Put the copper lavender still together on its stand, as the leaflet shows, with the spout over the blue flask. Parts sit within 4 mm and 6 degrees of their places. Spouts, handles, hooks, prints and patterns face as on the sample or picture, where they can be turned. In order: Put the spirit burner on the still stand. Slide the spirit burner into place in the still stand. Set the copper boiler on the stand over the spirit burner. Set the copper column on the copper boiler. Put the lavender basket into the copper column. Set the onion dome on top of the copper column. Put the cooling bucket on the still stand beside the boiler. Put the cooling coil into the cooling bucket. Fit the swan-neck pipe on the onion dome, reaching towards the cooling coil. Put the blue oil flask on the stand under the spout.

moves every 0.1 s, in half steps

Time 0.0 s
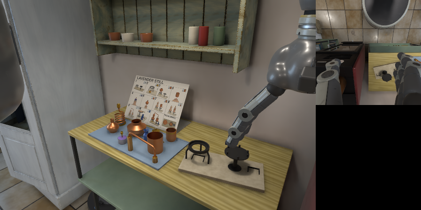C522 R553551319500600500424500565152t500408676i530590678m500590678r470590678e510397293

hold
B503500505
B511500518
B521501535
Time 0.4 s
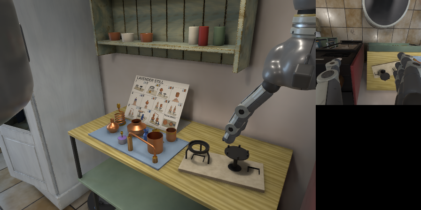C522 R553551325500600500422500562152t500408676i530590678m500590678r470590678e510397296

R500502506 B529501550
B535502559
R500500502 B538502564
B538502563
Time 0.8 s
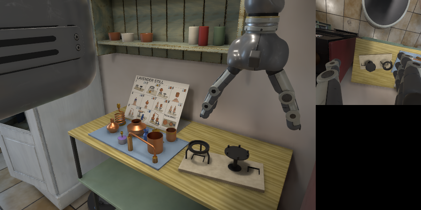C522 R548551359500600500412500547152t500408676i530590678m500590678r470590678e511397320

B535502558
B529501548
B520501533
B510500517
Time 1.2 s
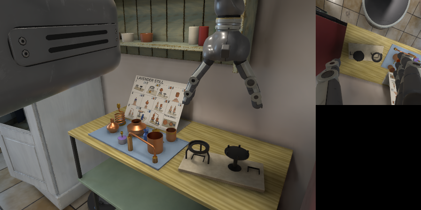C522 R541551381500600500406500535152t500408676i530590678m500590678r470590678e508397341

R500498494
R502498494
hold
R500500502
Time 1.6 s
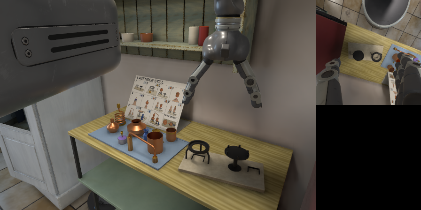C522 R541551381500600500406500535152t500408676i530590678m500590678r470590678e508397341

hold
hold
R500480500500504500500t500501500i500499500m500499500r500499500
R498458500500506500500t500510500i500490500m500490500r500490500
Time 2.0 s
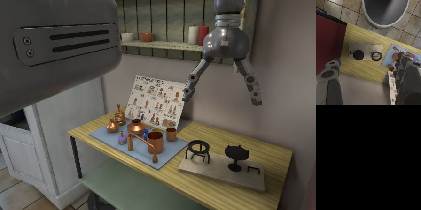C522 R541548382500600500407500536152t500409676i530589678m500589678r470589678e508396341

R494430498500510500500t500512500i500488500m500488500r500488500
R492408498500516500500t500510499i500489499m500489499r500489499
R484392497500520500500t500508499i500490499m500490499r500490499
R470390494500522502500t500507500i500489500m500489500r500489500
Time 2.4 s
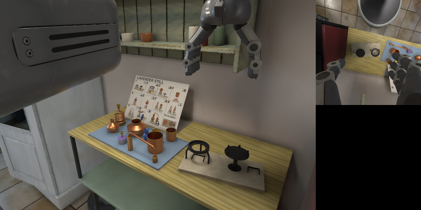C522 R538527381501600501412500548128t500422676i530573678m500573678r470573678e497385332

R444402489498524502500t500506500i500488500m500488500r500488500
R421426484498524500500t500507500i500488500m500488500r500488500
R401470479498524500500t500508499i500488500m500488500r500488500
R393514480500526502500t500508499i500488500m500488500r500488500
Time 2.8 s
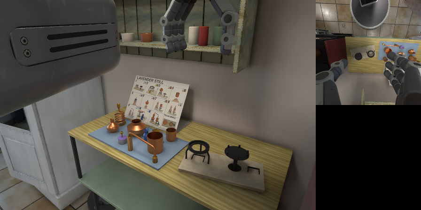C522 R522515377501600500421501561108t500429676i530560678m500560678r470560678e480376322

R400552499500528502500t500509499i500488500m500488500r500488500
R413572522500528502500t500510500i500488500m500488500r500488500
R430582544500526502500t500511500i500488500m500488500r500488500
R445586559500526502500t500511500i500488500m500488500r500488500
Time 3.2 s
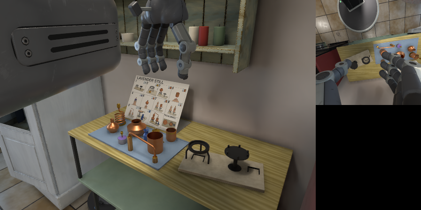C522 R501531383500600500438500578079t500441676i530544678m500544678r470544678e479378331

R460588570500528502500t500511500i500495500m500495500r500495500
R472588579502528500500t500511500i500495500m500495500r500495500
R482586583502528500500t500512500i500496500m500496500r500496500
R488584585502526500500t500512500
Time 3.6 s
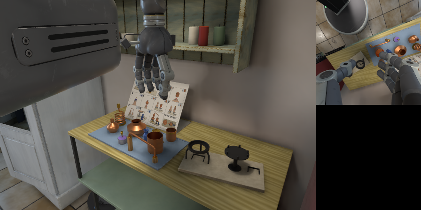C522 R495551400500600499456501590060t500454676i530537678m500537678r470537678e481392354

R494582586502526500500t500502500i500498500m500498500r500498500
R497582588502528500500t500508499i500494499m500494499r500494499
R499582590502528498500t500502500i500499500m500499500r500499500
R499582592502526498500t500510498i500496499m500496499r500496499
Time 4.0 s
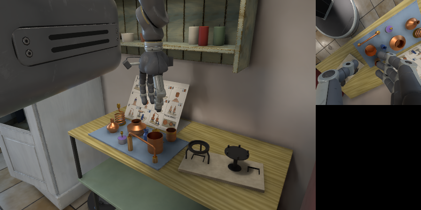C522 R494569419500600499475501597050t500460675i530534678m500534678r470534678e480410373

R499582590504524500500t500502500i500502500m500502500r500502500
R501582588504524500500
R501584588502524500500t500499501
R502586586502522498500
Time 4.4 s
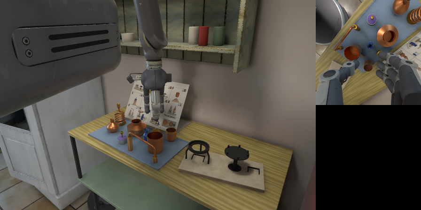C522 R494585436500600499491501600049t500462675i530535678m500535678r470535678e478433386

R502582576504520498500
R501572562504516500500
R502556542504512500500
R503540524502508500500
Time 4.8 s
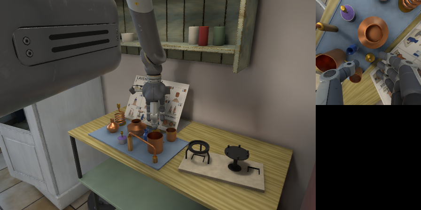C522 R493603450500600499505501600050t500462676i530535678m500535678r470535678e476454393

R503520512
hold
hold
hold
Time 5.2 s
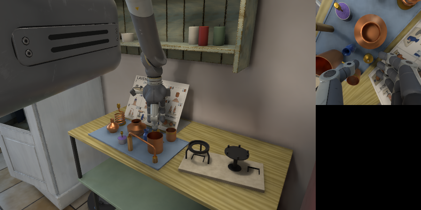C522 R494604451500600500505500600050t500462676i530535678m500535678r470535678e476457393

hold
hold
R502514498
R502528496
R500536496
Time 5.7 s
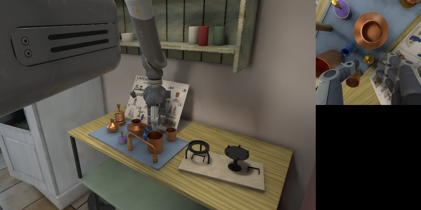C522 R494607450500600499505501600050t500462676i530535678m500535678r470535678e476460393

R500534500
R500528500
R500518500
R500508500
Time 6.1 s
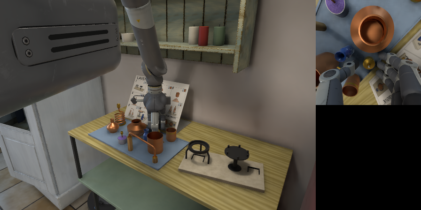C522 R494613450500600500505501600050t500462676i530535678m500535678r470535678e476466393

R500504500
Rm500501501r500501501
R500502498500500500500t500504500i500497501m500497501r500497501
Rt500512500i500489500m500489501r500489500
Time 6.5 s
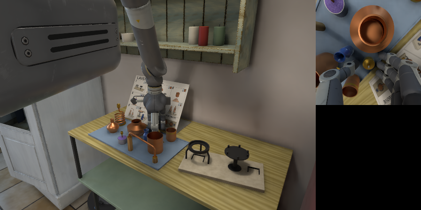C522 R494613450500600500505500600049t500462676i530535678m500535677r470534678e476465393

Rt500512500i500488500m500489500r500488500
R500504498t500512500i500488500m500488500r500489500
Rt500502500i500499500m500499500r500499500
Rt500505498i500499499m500497499r500499499
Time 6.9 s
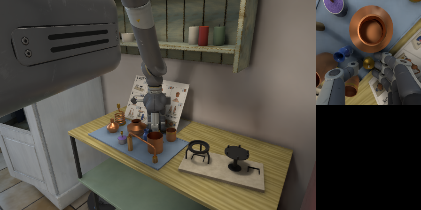C522 R494613451500600501505499600031t500473676i530523678m500527678r470522678e477465393

Rt500509496i500498498m500494498r500498498
Rt500511496i500496498m500493498r500496498
Rt500511497i500496499m500491498r500495499
Rm500490498
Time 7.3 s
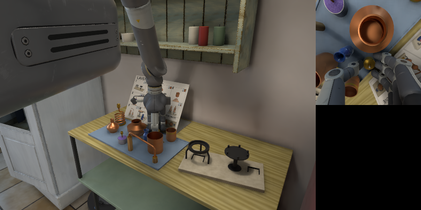C522 R494613450500600501505499600029t500475675i530520676m500528678r470520676e477465393

Rt500509497i500498500m500491498
Ri500498500m500490498
Rt500509497r500499500
R500500498
R500484498
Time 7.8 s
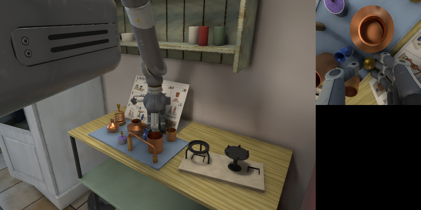C522 R494613450500600501505499600029t500476675i530518676m500529678r470517676e477465393

R500464496m500487497r500499500e490464499
R505436484500490500500
R508418468500478500500
R515420443500464500500
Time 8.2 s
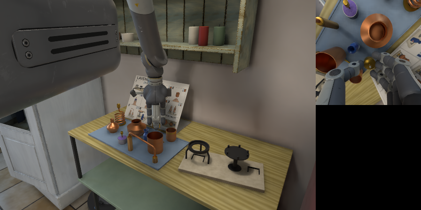C522 R494603448500600501500499600029t500477675i530518676m500529679r470516676e477451392

R520434417500452500500
R525456403500448500500
R525474399498446502500
R525490401498446502500
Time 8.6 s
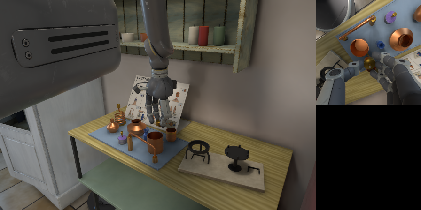C522 R500591427500600502460498592029t500476675i530517676m500529679r470516676e487433384

R525498403498446502500
R527502403500446500500
R531504405500446500500
R535510406498448502500
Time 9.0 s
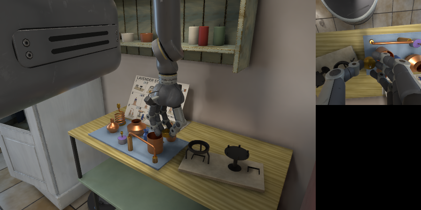C522 R505591408499600502429498571029t500477675i530517676m500529679r470516676e499427376

R545516412498448502500
R562530427500448502500
R575544446500448502500
R574556468498454500500
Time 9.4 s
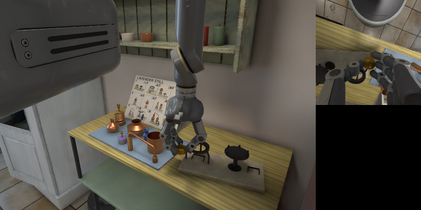C522 R519597389497600501405497532029t500477675i530517676m500529679r470516676e515432367

R561560487498464500500
R538550504500480500500
R521534515502492500500i500499500m500485496r500497499
R505516512
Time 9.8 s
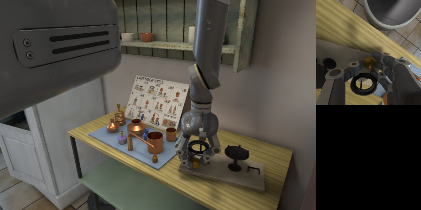C522 R528608389496600500401496514029t500476675i530517676m500529679r470517676e525444364

R500504504
R500498502500502498500
hold
R500500500
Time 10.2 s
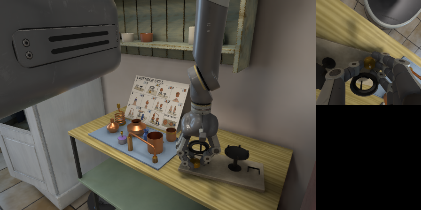C522 R528609390497600500401497515029t500476675i530517676m500529679r470515676e524444365

hold
R498508498
R496516498500498498500
R496514498
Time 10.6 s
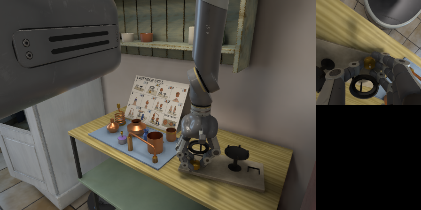C522 R528610389497600500401497515029t500476675i530517676m500529679r470515676e523446366

R498504500
hold
hold
Rt500506498m500489497r500501500
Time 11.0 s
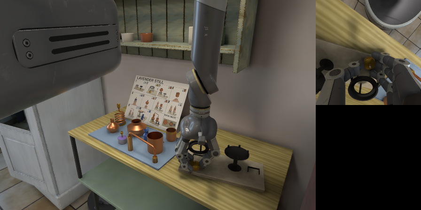C522 R528611389498600500401498514029t500476675i530517676m500529679r470515676e523446367

Rt500502499m500496499r500501500
Rt500499500i500501500m500501500
Rt500498500i500502500m500502500r500502500
Rt500497500i500504500m500503500r500503500
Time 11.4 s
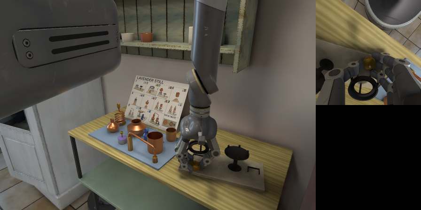C522 R528611389498600500401498514032t500475675i530517676m500530679r470516676e523446367

Rt500496500i500505500m500504500r500505500
Rt500491500i500513501m500507499r500514501
Rt500492501i500512502m500503500r500514502
Ri500510502m500499500
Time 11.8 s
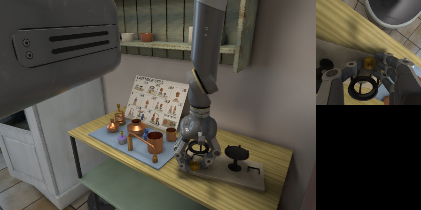C522 R528611389498600500401498514043t500469675i530526677m500535678r470525676e523446367

Ri500505501m500498500r500505501
R500500498502500500500t500498500
R500498492504502502500r500502501
R499494486508504506500
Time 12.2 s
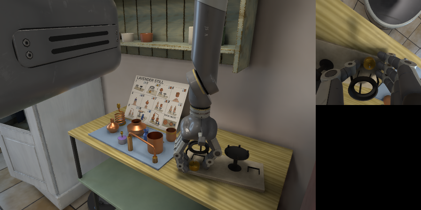C522 R528611389497600501401497514046t500465676i530533678m500534678r470533678e524446366

R495492478513506511500r500501500
R491490472519506513500
R487490471523508515500
R481492475525510519500
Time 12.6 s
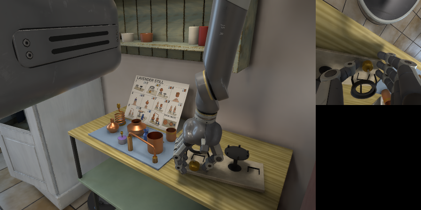C522 R526609384490599512402488518046t500464676i530533678m500534678r470533678e536445351

R477496479527510519500
R477498483527510519500
R475500487527510519500
R478500493527510517500
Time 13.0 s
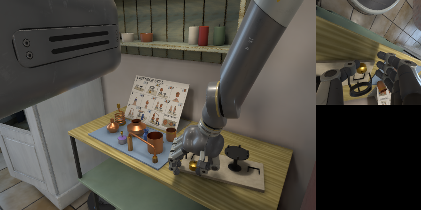C522 R520608380477591534407469522046t500464676i530533678m500534678r470533678e550454322

R480500499525510517500
R482500503525508517500
R490500503523508515500
R498498506519508513500
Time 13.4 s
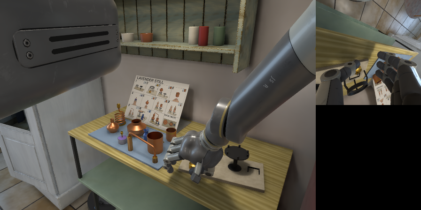C522 R517608381470582549413456521046t500464676i530533678m500534678r470533678e554472290

R503500514512504509500
R509500522
R511500527
R511500527
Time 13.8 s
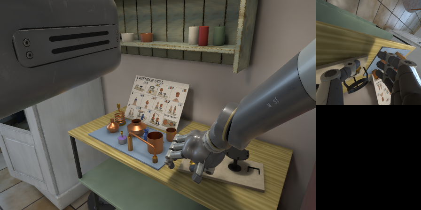C522 R518608385468577556416450520045t500465675i530533678m500534678r470533678e552480282

R511500527
R509502524
R511502525
R511500525t500498501
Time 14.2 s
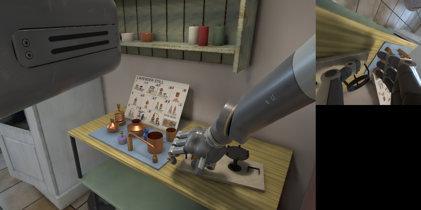C522 R520608390468577556416450520045t500466675i530533678m500534678r470533678e552482286

R511500525
R509500520
R505502512t500498501
Rt500497501
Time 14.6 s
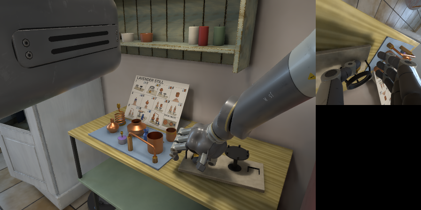C522 R522608395468577556416450520045t500466676i530533678m500534678r470533678e553483289

hold
hold
R491496482t500496501
R480490465
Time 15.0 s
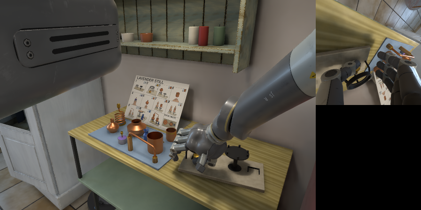C522 R521607392468577556416450520047t500464676i530533678m500534678r470533678e553482288

R464470466496500498500t500497500
R449452479492500496500t500500499
R442458501490500495500t500502499
R443474517488500493500e489404642
